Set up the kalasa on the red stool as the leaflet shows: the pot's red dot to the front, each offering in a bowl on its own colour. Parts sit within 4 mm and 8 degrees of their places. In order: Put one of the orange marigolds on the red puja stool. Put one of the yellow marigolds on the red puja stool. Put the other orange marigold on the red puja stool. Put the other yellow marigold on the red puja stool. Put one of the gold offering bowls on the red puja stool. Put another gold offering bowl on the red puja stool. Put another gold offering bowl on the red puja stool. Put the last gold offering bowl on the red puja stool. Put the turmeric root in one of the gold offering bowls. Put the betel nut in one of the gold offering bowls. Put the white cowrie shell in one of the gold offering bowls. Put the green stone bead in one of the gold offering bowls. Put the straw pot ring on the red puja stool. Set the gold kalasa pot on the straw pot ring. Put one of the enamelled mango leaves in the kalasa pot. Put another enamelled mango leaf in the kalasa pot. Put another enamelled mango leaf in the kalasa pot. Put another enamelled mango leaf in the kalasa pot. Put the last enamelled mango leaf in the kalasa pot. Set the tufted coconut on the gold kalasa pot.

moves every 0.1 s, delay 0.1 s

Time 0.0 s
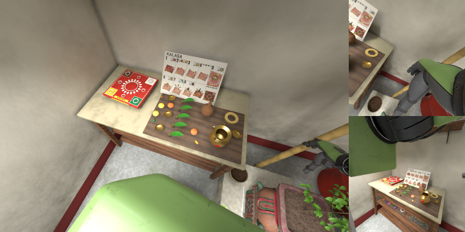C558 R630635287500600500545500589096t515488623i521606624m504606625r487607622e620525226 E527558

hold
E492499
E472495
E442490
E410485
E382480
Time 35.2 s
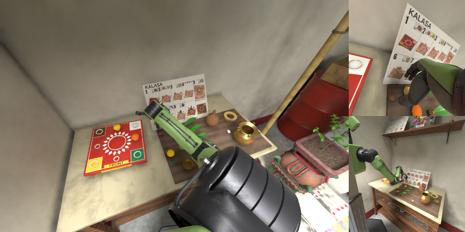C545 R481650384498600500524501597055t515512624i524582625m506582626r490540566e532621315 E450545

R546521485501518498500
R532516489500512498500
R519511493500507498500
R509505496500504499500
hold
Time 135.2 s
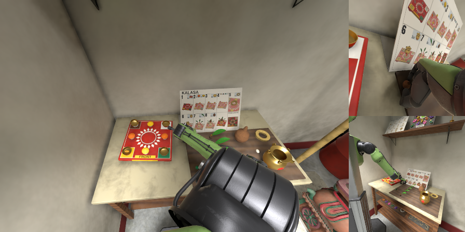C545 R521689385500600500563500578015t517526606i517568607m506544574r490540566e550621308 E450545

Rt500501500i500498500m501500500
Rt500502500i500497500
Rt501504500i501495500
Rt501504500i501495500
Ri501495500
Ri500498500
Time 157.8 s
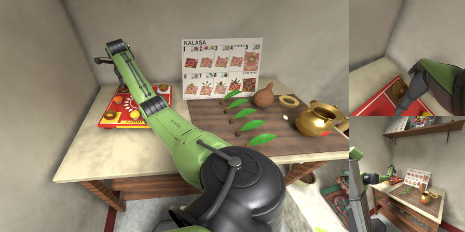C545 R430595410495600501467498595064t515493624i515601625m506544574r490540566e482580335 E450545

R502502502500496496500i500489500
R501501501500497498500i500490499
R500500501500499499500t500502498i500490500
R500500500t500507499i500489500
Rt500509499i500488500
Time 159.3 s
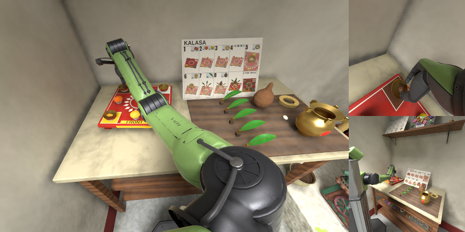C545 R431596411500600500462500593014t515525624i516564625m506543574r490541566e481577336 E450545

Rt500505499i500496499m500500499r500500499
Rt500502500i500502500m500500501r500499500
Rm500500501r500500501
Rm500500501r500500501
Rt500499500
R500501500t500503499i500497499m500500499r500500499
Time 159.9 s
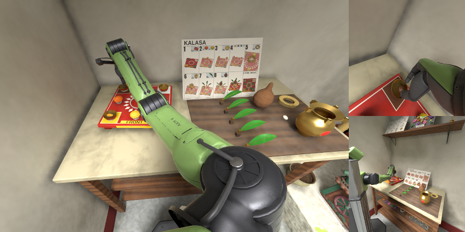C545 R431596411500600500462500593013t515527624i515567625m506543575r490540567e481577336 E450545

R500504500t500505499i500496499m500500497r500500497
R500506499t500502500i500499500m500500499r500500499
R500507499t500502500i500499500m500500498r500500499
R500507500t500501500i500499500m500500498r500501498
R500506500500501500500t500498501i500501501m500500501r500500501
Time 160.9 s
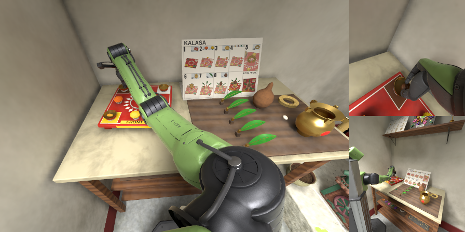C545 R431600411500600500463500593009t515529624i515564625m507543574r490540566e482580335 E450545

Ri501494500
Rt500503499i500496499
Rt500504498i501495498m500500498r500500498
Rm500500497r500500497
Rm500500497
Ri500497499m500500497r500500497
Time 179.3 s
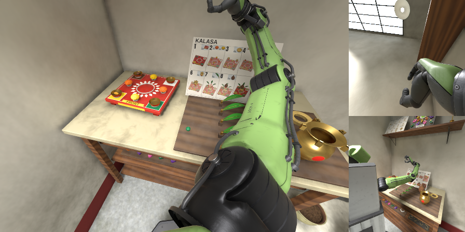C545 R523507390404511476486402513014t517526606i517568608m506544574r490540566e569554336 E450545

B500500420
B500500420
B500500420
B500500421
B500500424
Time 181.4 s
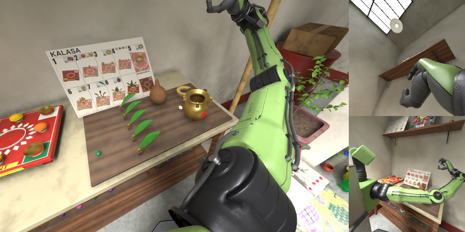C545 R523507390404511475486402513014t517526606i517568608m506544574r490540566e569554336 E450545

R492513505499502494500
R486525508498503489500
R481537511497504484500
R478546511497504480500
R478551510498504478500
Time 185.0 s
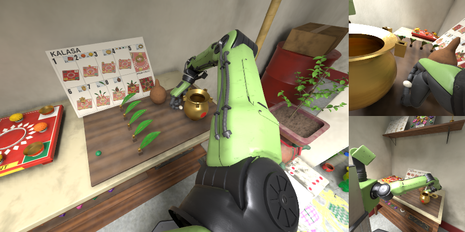C545 R507616378512594468406500466011t517529606i517565607m506543574r490540566e540535346 E450545

Rt500504500i500496500
Ri500496501
Rt500503500i500495500
Rt500498500i500499500
Rt501500499i501498498m500500499r500500498
Rt501502498i501497498m500500497r500500497
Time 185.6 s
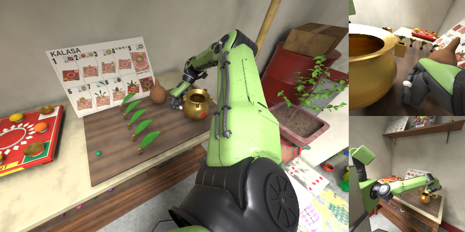C545 R507615378512594468406500466006t517531606i518561608m506543574r490540567e540535346 E450545

Rt501504498
Rt500504499i500497499m500500497r500500497
Rm500500497r500500497
Ri500496499m500500497
R499498500m500500497r500500497
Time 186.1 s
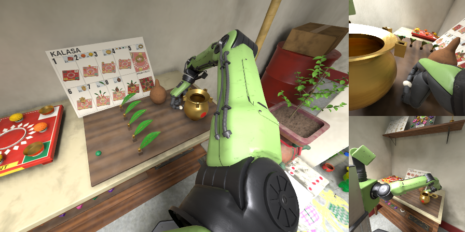C545 R507615378512594468406500466005t518532606i518561607m506543570r490540562e540535346 E450545

R499492500499500500500m500500497
R502485503498501501500
R511481514501507504500m500501498r500501498
R520481525504514505500
R522486531503523502500
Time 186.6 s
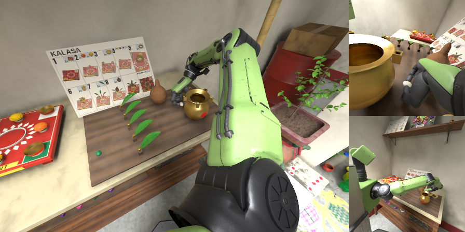C545 R509610381508594467405497470004t518533606i518560608m506544566r490540559e543535345 E450545

R518491533501530498500m500500499r500501499
R514494532499533497500
R513495532498534497500
R514496533497534498500
R515497534498534500500
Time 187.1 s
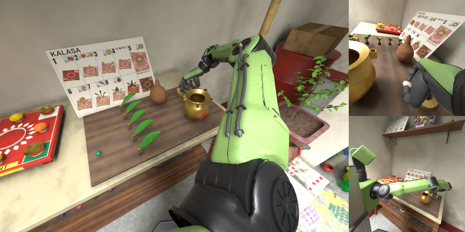C545 R518605398492594468403500525005t518533606i518560608m506544565r490542557e552538343 E450545

R517498535499534502500
R520500536500534503500
R522504536502533504500
R525508536504533506500
R527510535507533508500
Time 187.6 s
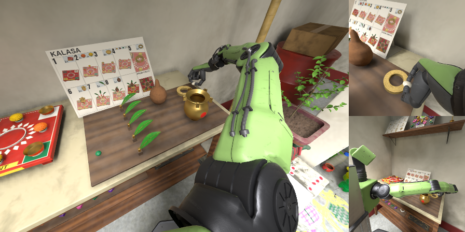C545 R527604418470593479438497578005t518533606i518560608m506544565r490542557e558542341 E450545

R528510534510532509500
R528510533513530509500
R527509530515529508500
R525508527516528507500
R522505523516527506500
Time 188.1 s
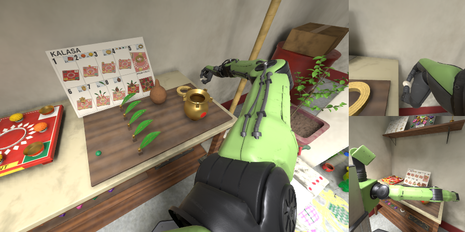C545 R542609438453586520494474596005t518533606i518560608m506544565r490542557e568551336 E450545

R519503519515527504500
R516500516514527502500
R514495512511527500500
R514490509509527500500
R513485507506528499500
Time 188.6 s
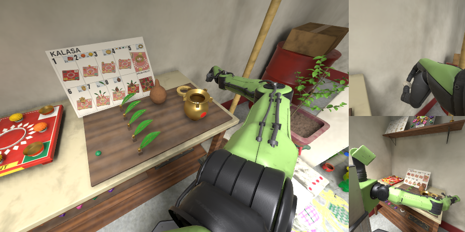C545 R553609449469572562542452577005t518533606i518560608m506544565r490542557e573566332 E450545

R512480504502529500500
R512473500498528501500
R513466493495527503500
R512459486491526505500
R512453481488524508500
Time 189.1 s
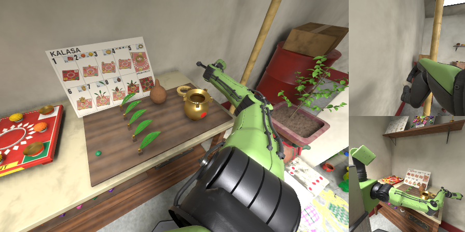C545 R561597450504572570575452545005t518533606i518560608m506544565r490542557e564578335 E450545

R512449477487520511500
R513446472487516514500
R515446469488512516500
R516451467488508517500
R514465472491505514500
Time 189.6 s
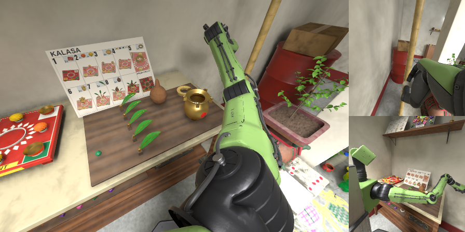C545 R568570437506588548595481524005t518533606i518560608m506544565r490542557e554567343 E450545

R509479481494502509500
R505490490497501504500
hold
R501499499499500500500
hold
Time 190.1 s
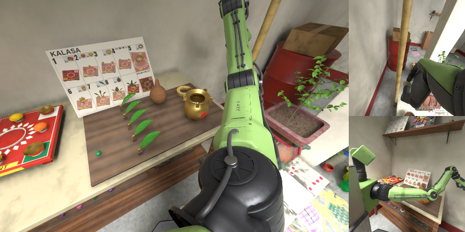C545 R571559428493592539598498521005t518533606i518560608m506544565r490542557e553560344 E450545

hold
hold
B500500506
B500500520
R498500500t499502499 B500500537
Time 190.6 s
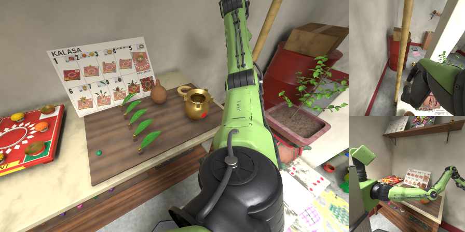C545 R571559427493592538598499521005t518533606i518560608m506544565r490542557e554560344 E450545

R496500501t499501499i501497498m500500501r500500501 B500500551
Rm500500502r500500502 B500500561
B500500566
R499500499m500500502r500499502 B500500568
B500500564
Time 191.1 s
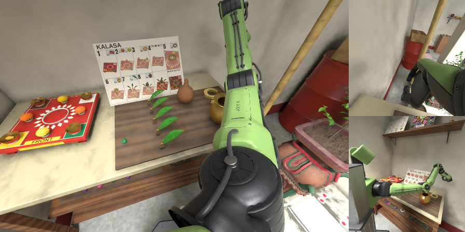C545 R571560428493592538598498521005t517533606i518560608m506544566r490542559e556560343 E450545

B500500557
B500500545
R502499499 B500500530
B500500514
R503499500
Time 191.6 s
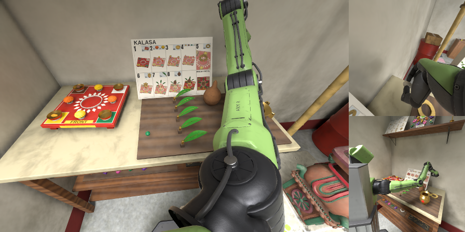C545 R571560428494592538598498521005t517533606i518561608m506544567r490541560e554560344 E450545

hold
hold
hold
R491499501500497500500
R481499503500494500500
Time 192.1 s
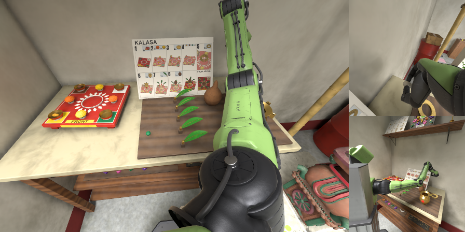C545 R571560428493592538598498521005t517533606i518561608m506544567r490541560e553560344 E450545

R464498505499489500500
R449497506499484500500
R439496506499481500500
R435496505500480500500
R433496503500481501500
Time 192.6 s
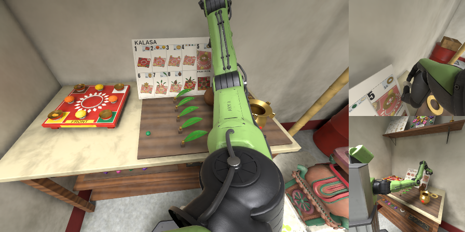C545 R546558430484593534588499547005t517533606i518561608m506544567r490541560e543563347 E450545

R433496500500481501500
R433497497499481500500
R433498495499481500500
R434499493500482500500
R434500490500483500500
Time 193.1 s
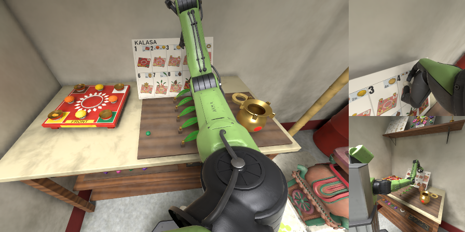C545 R508557429473593525566499575005t517533606i518561608m506544567r490541560e525566349 E450545

R434501487499483500500
R434503486499483500500
R435505484500483500500
R435507482500484500500
R437511481499485500500
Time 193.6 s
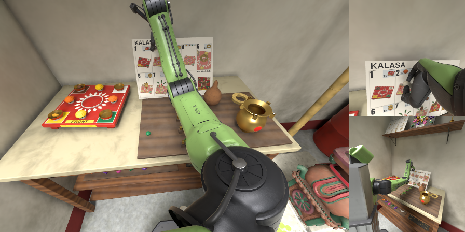C545 R472560420467593514539499592005t517533606i518561608m506544567r490541560e505569347 E450545

R437516481499485500500
R439522482500485500500
R441529484500486500500
R446538489499488500500
R453545495499490499500
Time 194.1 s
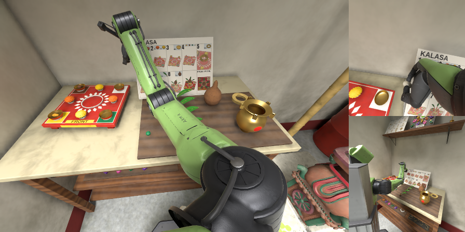C545 R439572410466594504512500599005t517533606i518561608m506544567r490541560e488575340 E450545

R462550501500492500500
R472549504500495501500t500501500
R483537504i500496498
R491523503501499501500t500502499m500500499r500501499
R496510502
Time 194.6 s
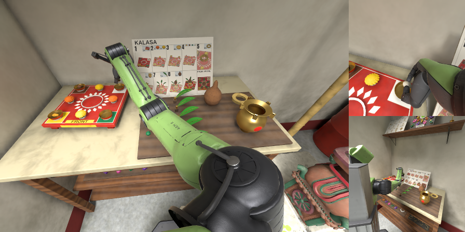C545 R424596411466594499502501600005t517532606i518560608m506544567r490541560e482582334 E450545

R499503501500500500500t501501499i501497499
Rm500500501
Rr500499501
hold
hold
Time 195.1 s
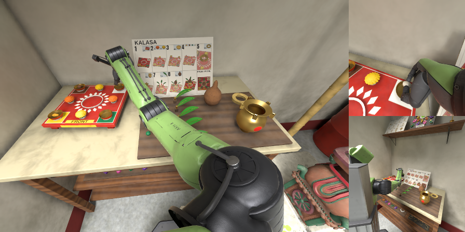C545 R423597411466594500501501600005t518532606i519560608m506544568r490541560e482583334 E450545

R500504500501499499500
R499508501501498499500
R499513501501498499500
R499515500501498499500
R499512500
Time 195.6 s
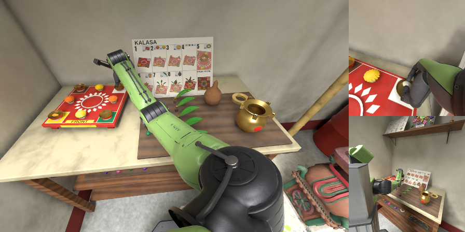C545 R423602412467594500499499600005t518532606i519560608m506544568r490541560e482584333 E450545

R499507500
R500503500
hold
hold
Rt500501500i500499499
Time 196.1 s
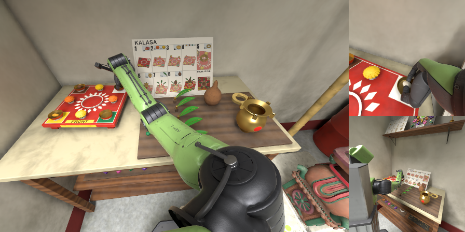C545 R422604412467595501498499600005t518532606i519560608m506544568r490541560e483586333 E450545

Rt499500500i500499500
Rt500498500i500502500
Rt500497501i500503500
hold
Rt500498500
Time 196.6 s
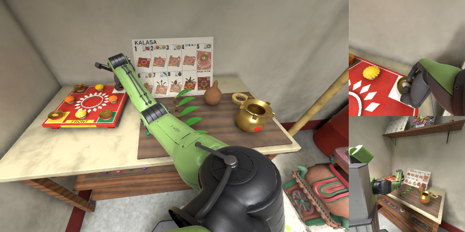C545 R423604412467595501498499600008t518530607i519562608m506544568r490541560e483586333 E450545

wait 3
Rt500499500
hold
R499501499i499501500
R499502499
hold
hold
R500495500
R501487500t500494501i500506500m500500501r500500501
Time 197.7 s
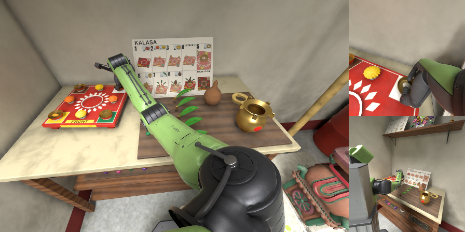C545 R422604412467595501498499600010t518529606i518564607m506544568r490541560e482586333 E450545

R506475497499499498500t499496500i500505500m500500504r500499503
R513469492497498494500m500499505r500499504
R527474480496495488500t499500500r500500504
R539487469495491483500m500500503r500500503
R542506464493491481500
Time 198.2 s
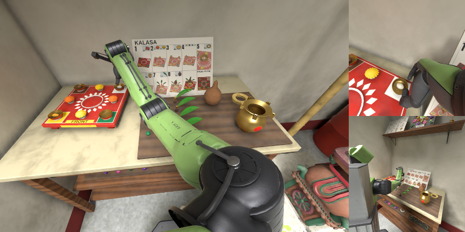C545 R429593407477597496494503600016t517525606i518569608m506543572r490540564e483582335 E450545

R538521465491491481500i499500500
R524529472491486482500
R511529480493482484500
R504523487495485489500
R502515493497491494500
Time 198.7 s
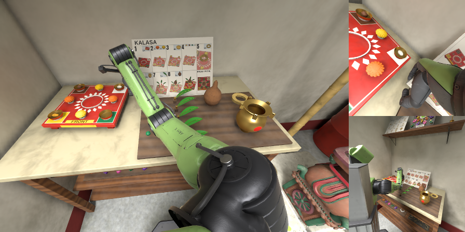C545 R446603390512598483475520595016t517525607i517569608m506544574r490540566e488593332 E450545

R501507497498495497500
hold
R500500500500500500500
hold
hold
R500498500
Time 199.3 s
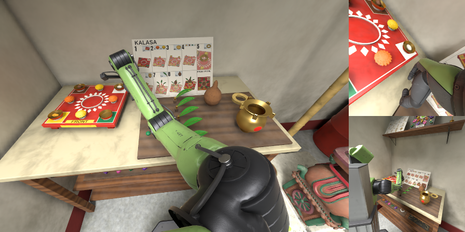C545 R447607388519596481468524591016t517525607i517569608m506544574r490540566e488594331 E450545

R500494500e500494500
R500489500e500489500
R500486500e500485500
R500483500e500483500
R500479500e500480500
